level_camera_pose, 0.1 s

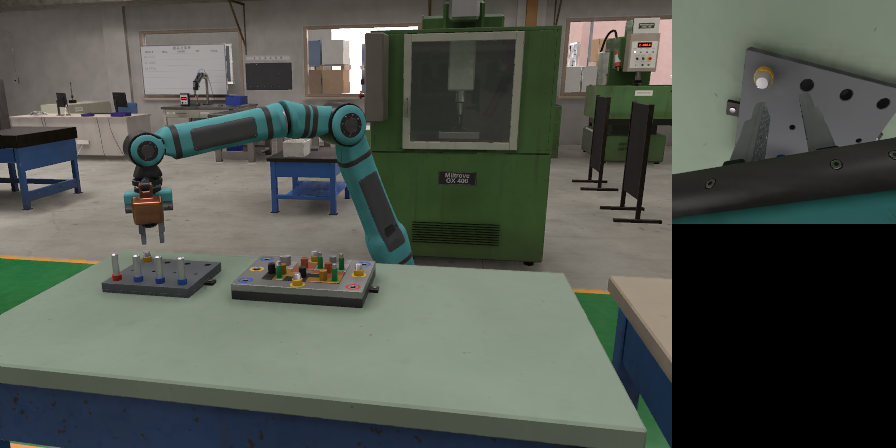R -462 394 1370, 0 100 0, 96 0 27, 31. Camera 1331, 0 26 97, 100 1 0
R384598593500600500596500527031

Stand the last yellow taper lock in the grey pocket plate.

R378607596500600500596500527031
